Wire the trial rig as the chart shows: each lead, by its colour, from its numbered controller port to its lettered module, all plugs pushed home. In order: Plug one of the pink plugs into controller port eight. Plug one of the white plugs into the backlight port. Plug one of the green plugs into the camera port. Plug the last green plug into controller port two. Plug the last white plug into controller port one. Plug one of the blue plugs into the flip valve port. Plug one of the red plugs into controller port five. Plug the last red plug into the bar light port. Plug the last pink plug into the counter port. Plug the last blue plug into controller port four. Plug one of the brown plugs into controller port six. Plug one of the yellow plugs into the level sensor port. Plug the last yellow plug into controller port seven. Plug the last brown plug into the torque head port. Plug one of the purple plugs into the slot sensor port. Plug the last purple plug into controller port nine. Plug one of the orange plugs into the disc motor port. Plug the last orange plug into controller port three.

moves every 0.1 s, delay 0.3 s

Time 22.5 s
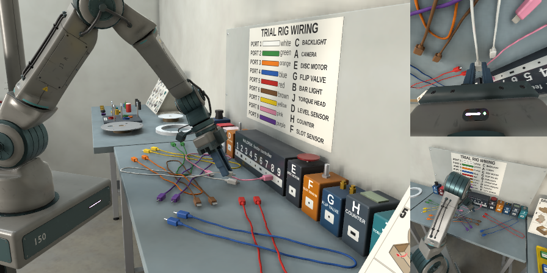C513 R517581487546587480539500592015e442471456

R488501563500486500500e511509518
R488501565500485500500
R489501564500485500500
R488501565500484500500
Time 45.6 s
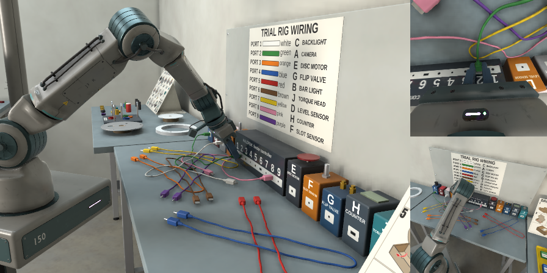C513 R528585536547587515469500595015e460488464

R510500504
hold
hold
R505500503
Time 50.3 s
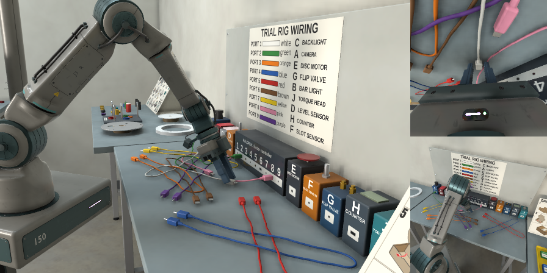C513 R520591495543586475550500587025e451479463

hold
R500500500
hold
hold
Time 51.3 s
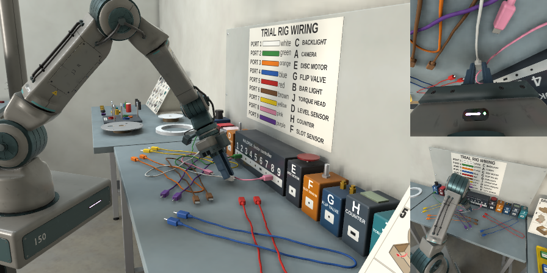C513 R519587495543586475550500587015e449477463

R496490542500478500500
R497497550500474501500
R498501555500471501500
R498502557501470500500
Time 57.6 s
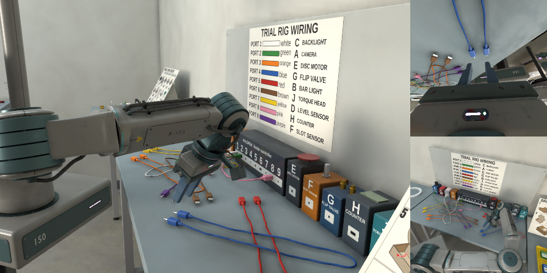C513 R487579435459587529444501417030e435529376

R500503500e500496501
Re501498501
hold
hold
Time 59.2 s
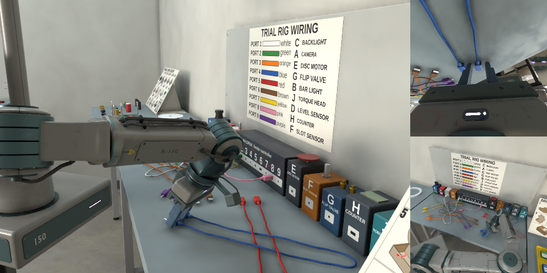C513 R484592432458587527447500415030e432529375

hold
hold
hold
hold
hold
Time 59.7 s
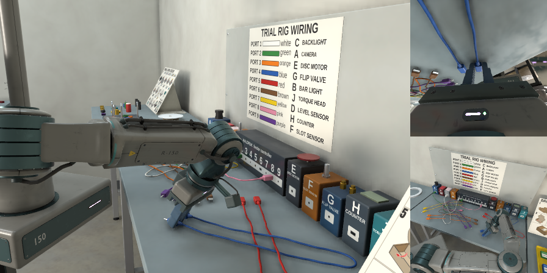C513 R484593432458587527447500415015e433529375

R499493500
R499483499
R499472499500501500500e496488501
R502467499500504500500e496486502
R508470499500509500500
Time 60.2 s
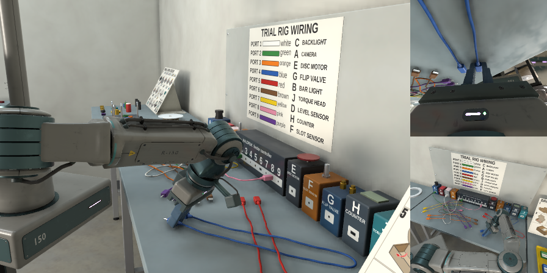C513 R484592432458587527447500415015e432529375

R514477499500515501500
R522488498500522501500
R528497497500528500500
R532501497500531499500e496500498
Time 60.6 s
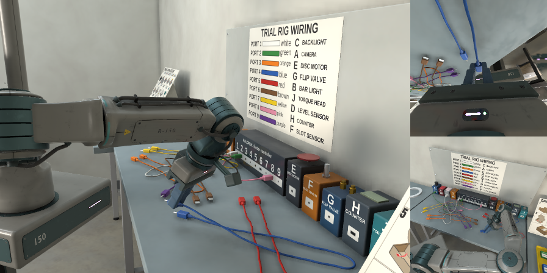C513 R485580432460587529442500419015e430523375

R534500496500532499500e497501498
R535500496500532500500
R535501495500532500500
R534501495500531499500
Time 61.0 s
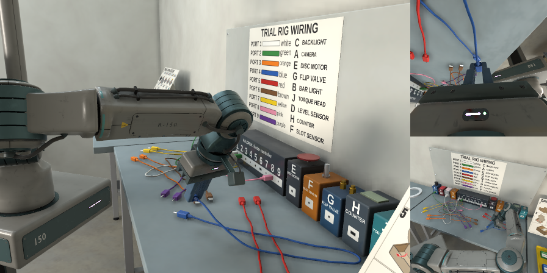C513 R496577431473587542416499446015e430520376

R535500495500532499500
R535500494500532500500
R535500494500532500500e502493504
R535501493500532499500e503490506
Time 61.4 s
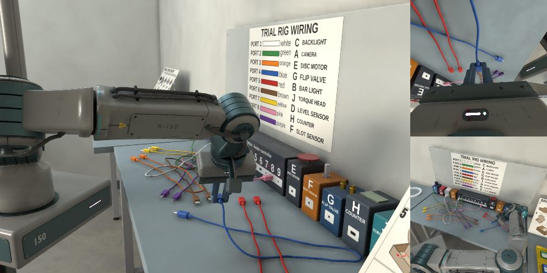C513 R510577429494587549401499489015e430519376

R536501493500532499500e505486509
R536500494500531499500
R536501493500531500500
R535501492499532500500
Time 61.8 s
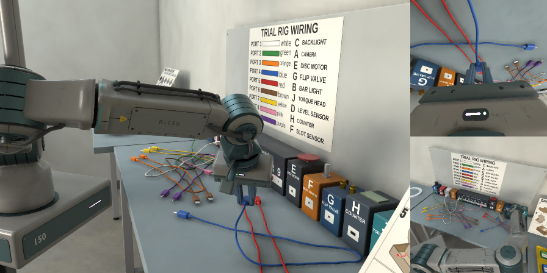C513 R525577426517587547406499535015e430515378

R535502492499532500500
R534505494499529499500
R532509495500526499500
R528512497500519500500e522498521
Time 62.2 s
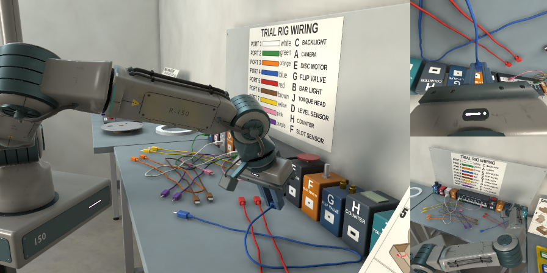C513 R540578423536587534432499573015e435507385

R524513500499513500500e521505516
R519513502499507500500e517508511
R513509503e513507508
R508505502
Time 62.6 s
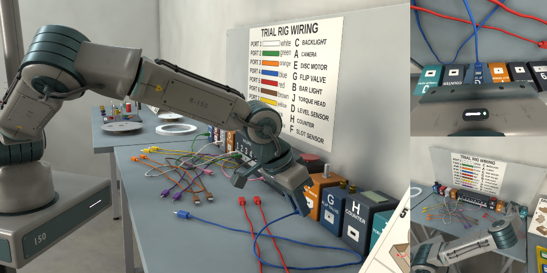C513 R553581421546587519463499593015e444502395

R504502501500500500500
hold
R500499501
hold
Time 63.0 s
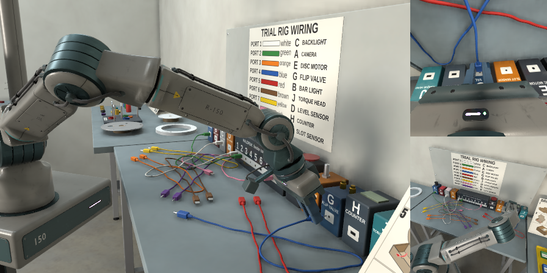C513 R560585421547587516468500595015e450505399

hold
R500500500
hold
hold
R501500501
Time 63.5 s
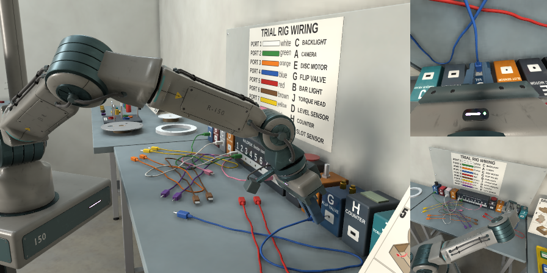C513 R560585422547587516469500595015e450506399

R503501502
R504502502
R504502502
R505501502
R506500502
R508500503
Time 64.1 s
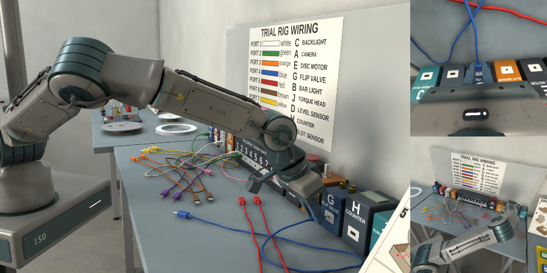C513 R561585422547587516469500595015e451506400

R510500504
R511499504
R512499504
R509499503
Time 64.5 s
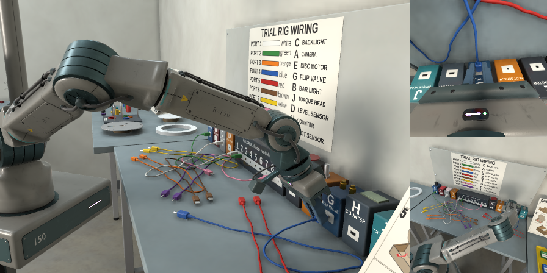C513 R563586423547587515468500595015e453508401

R509500504
hold
hold
R505500502
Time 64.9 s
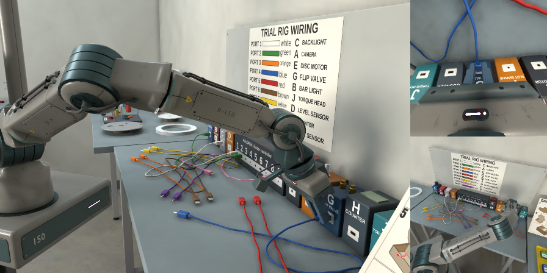C513 R564586423545588515469500595015e454509402

R501500501501500497515
R500500501501500498512
R500500500
R499500498
R499499497
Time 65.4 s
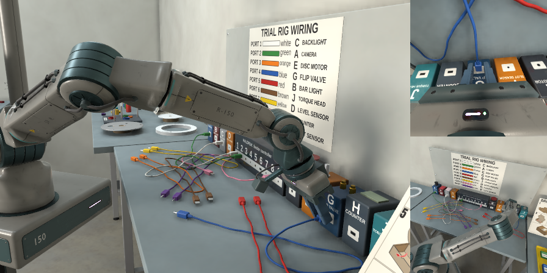C513 R564585424547587516468500595030e454508402

R496495497
R493490497
R489485499500498500500
R485482502500496500500
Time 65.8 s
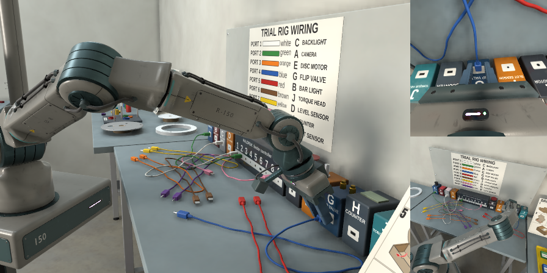C513 R564585423547587516468500595027e454508401

R481484508500490500500
R479488517500483500503
R477495525500476500500
R474499532500470500500e493516482
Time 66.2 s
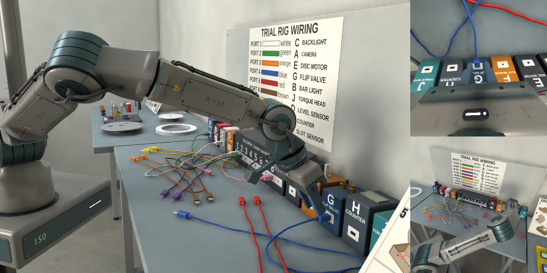C513 R559579423547587518465500594027e449504399

R472501535500467500500e497520483
R472501536500466500500e500520487
R471502536500466500500e504519492
R471502536500466500500e507519496
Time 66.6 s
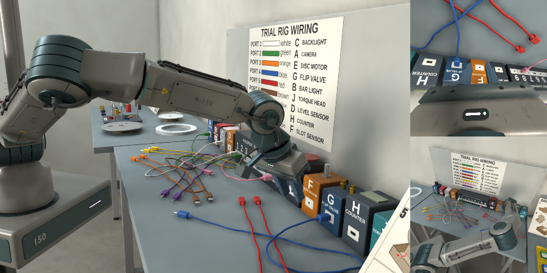C513 R549577434537587533433500574030e444505393

R471502534501467500500
R472502533501468501500
R476504527500473501500
R482507521500479500500
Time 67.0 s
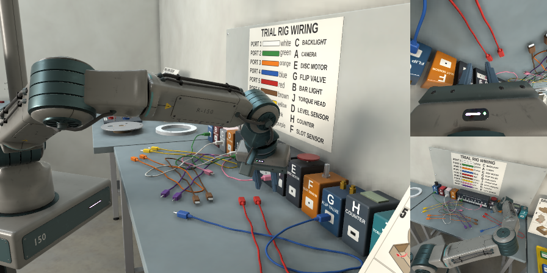C513 R537578449518587547406501534030e445513390

R488509513500486500500
R493510506500493500500
R498508502
R499506500500499500500
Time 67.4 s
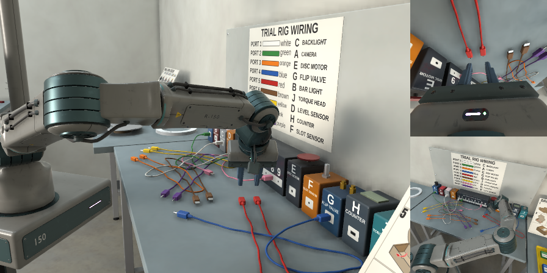C513 R528580460500587550400500499030e449518391

R500503500
hold
hold
R500500500
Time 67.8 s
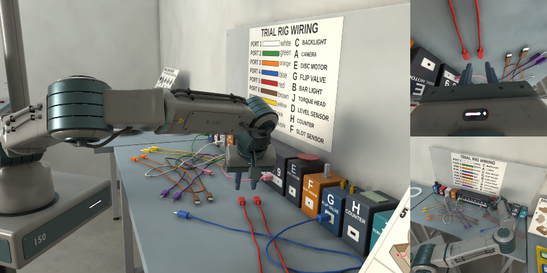C513 R526583461497587550400500494030e451520391

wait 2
R497509499500501500500
R494518498500502500500
R495521498e498511493
R498518499
R500513500
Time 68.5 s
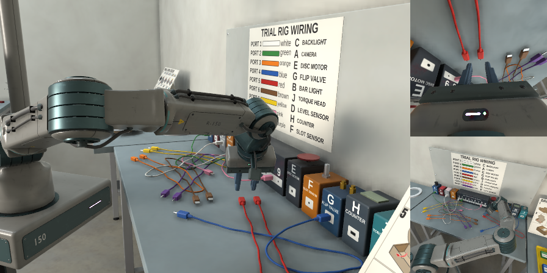C513 R526584461498587550400500495030e451521391

R500508500
hold
hold
R500500500500500500470
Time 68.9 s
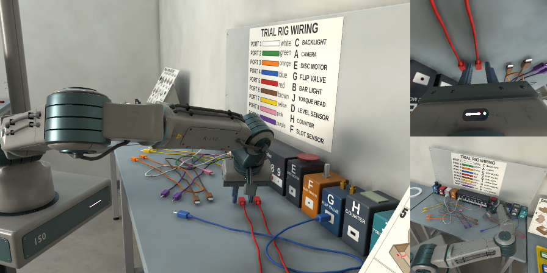C513 R525592460498587550400500496030e450525389

hold
hold
hold
hold
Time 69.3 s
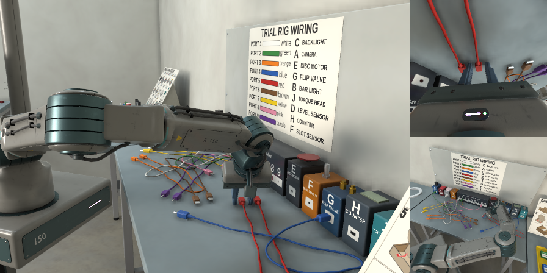C513 R525593460498587550400500496015e451525389

hold
R499492499
R498482499500501500500
R497472501500502500500
R497468505500504501500
R498471512500509501500
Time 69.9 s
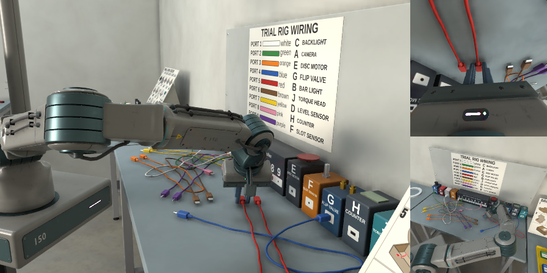C513 R525591460498587550400500496015e450524389

R498479520500514500500e492477505
R499489528500521500500e493474509
R500497533500527500500e495467517
R501501537500530500500
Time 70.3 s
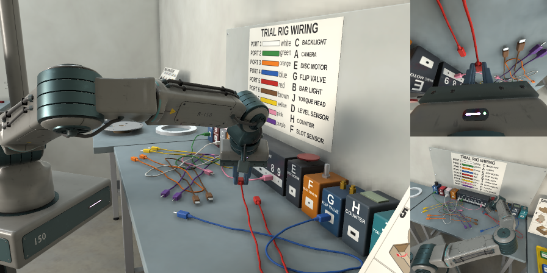C513 R524579463503587550400500506015e448516390

R500502539500530500500
R501502539500530500500
R501502539500531500500
R501502538500531500500
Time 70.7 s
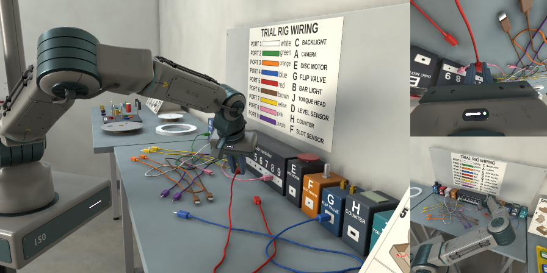C513 R524577478521587545410500543015e446502397

R502502537500531500500e496460582
R504504534500529500500e498473578
R506508531500525500500e500485571
R509511525500519500500e504497556
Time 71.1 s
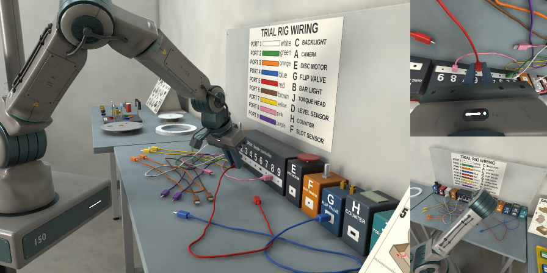C513 R525578494538587532437500577015e445481424

R511512518500513500500e508505539
R512512510500507500500e511509521
R511509506500503500500e511509509
R508505503e508507503
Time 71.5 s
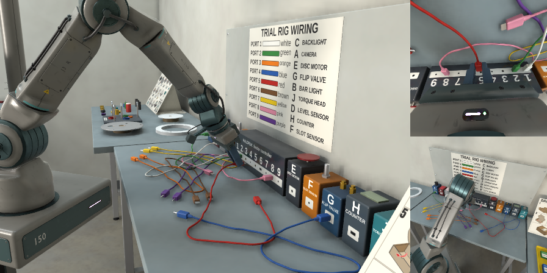C513 R528582506546587518464500593015e446474453

R505502501e504504501
Re501501500
hold
hold
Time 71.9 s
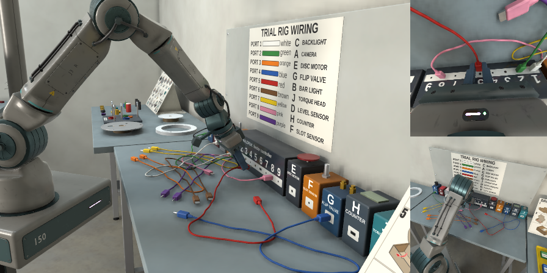C513 R532585509547587516469500595015e450477458

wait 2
R500498501
R501497502
R504498503500500499500
R506500503
R506501502
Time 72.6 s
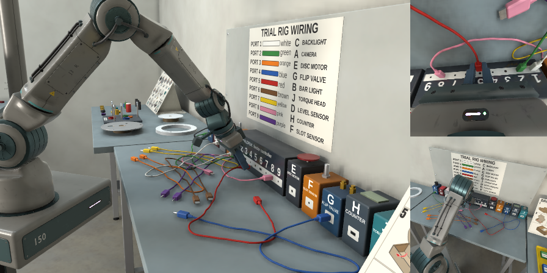C513 R532585509547587516469500595015e450478458

R505501501
R505501501
R505501502
R508500503
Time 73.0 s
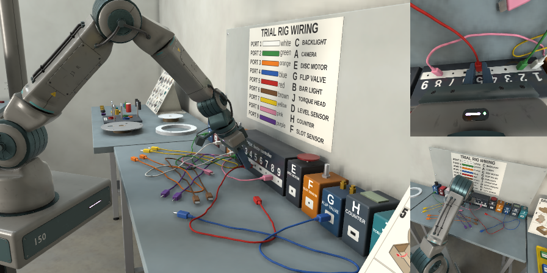C513 R534585510548586516468500595015e451479459

R511499504500500500500
R512499505
R512499505
hold
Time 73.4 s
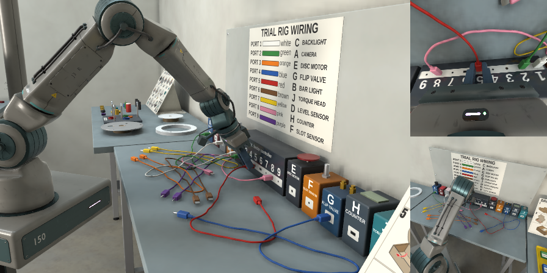C513 R536585510547587515469500595015e452480459

hold
R506499502
R501500501501500498514
R500500501501500498512
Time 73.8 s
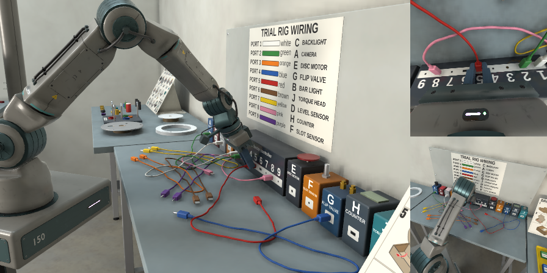C513 R537585510546588514469500595015e454482458

R499500500
hold
hold
R497496499
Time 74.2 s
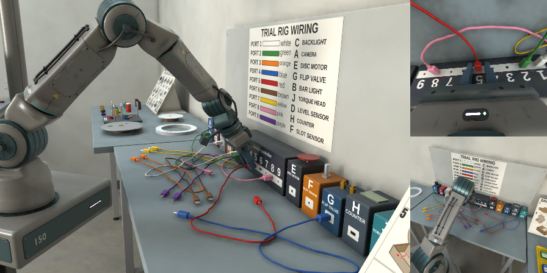C513 R537585511547587515469500595027e453481459

R494491498
R490485495500498500500
R489482492500495500500
R491484486500490500500
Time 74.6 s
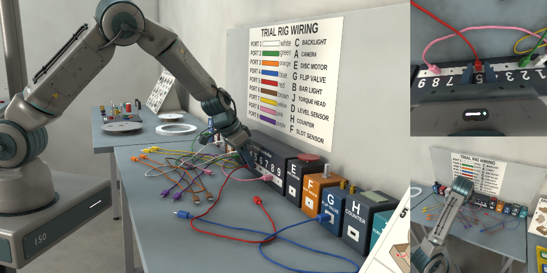C513 R536584511548587516469500595027e452480459

R495488480500485500503e498502457
R500495474500478500500
R503500470500473500500
R505501468500470500500
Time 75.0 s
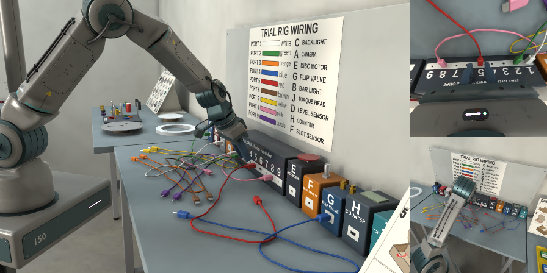C513 R532577506546586520459500591027e448476452

R505501466500468500500
R505500465500467500500
R504501465501467500500
R503501465501468500500
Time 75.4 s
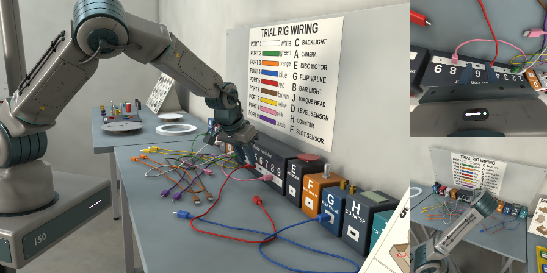C513 R533577494535587535428501569030e451486426

R503502465500468500500
R503502465500469500500
R504503467500470500500e512535494
R503505471500474500500e511528499
